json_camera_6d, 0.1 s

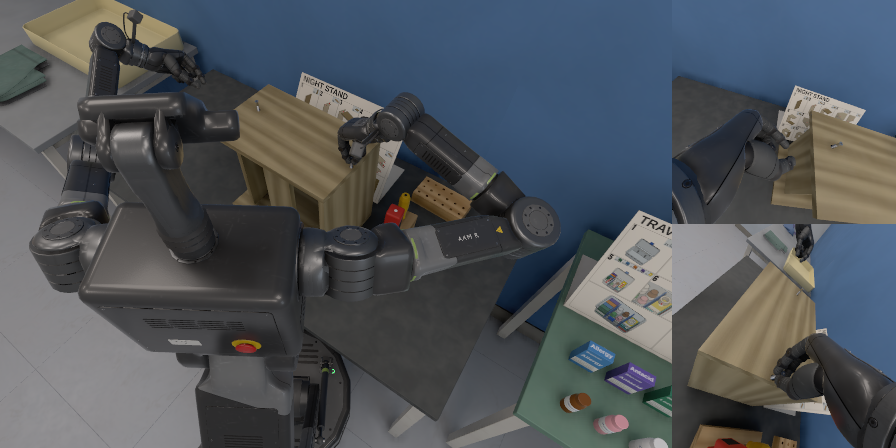R 41 -158 930, 1 51 86, -71 -60 36, 0, tips 16 42 124, 24 52 125, 6 53 124, -10 43 57, -21 41 52. L -376 -389 1051, 72 64 28, -27 63 -73, 5, tips 15 -33 125, 16 -62 126, 7 -44 74, -9 -40 66, -22 -39 59. Base. Camera 1050, 0 -56 -83
{"right": {"position": [0.041, -0.158, 0.930], "rotation": [-0.702, 0.619, -0.353, -0.712, -0.600, 0.364], "gripper": 0.000, "thumb": [0.016, 0.042, 0.124], "index": [0.024, 0.052, 0.125], "middle": [0.006, 0.053, 0.124], "ring": [-0.010, 0.043, 0.057], "little": [-0.021, 0.041, 0.052]}, "left": {"position": [-0.376, -0.389, 1.051], "rotation": [0.643, -0.443, -0.625, -0.272, 0.630, -0.727], "gripper": 0.005, "thumb": [0.015, -0.033, 0.125], "index": [0.016, -0.062, 0.126], "middle": [0.007, -0.044, 0.074], "ring": [-0.009, -0.040, 0.066], "little": [-0.022, -0.039, 0.059]}, "base": [0.000, 0.000, 0.000]}

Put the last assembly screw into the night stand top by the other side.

{"right": {"position": [0.041, -0.158, 0.930], "rotation": [-0.702, 0.619, -0.353, -0.712, -0.601, 0.363], "gripper": 0.000, "thumb": [0.015, 0.038, 0.124], "index": [0.024, 0.059, 0.126], "middle": [0.006, 0.055, 0.125], "ring": [-0.010, 0.041, 0.058], "little": [-0.021, 0.041, 0.053]}, "left": {"position": [-0.376, -0.389, 1.051], "rotation": [0.643, -0.443, -0.625, -0.272, 0.630, -0.727], "gripper": 0.005, "thumb": [0.015, -0.033, 0.125], "index": [0.015, -0.062, 0.125], "middle": [0.007, -0.044, 0.075], "ring": [-0.009, -0.040, 0.066], "little": [-0.021, -0.039, 0.059]}, "base": [0.000, 0.000, 0.000]}
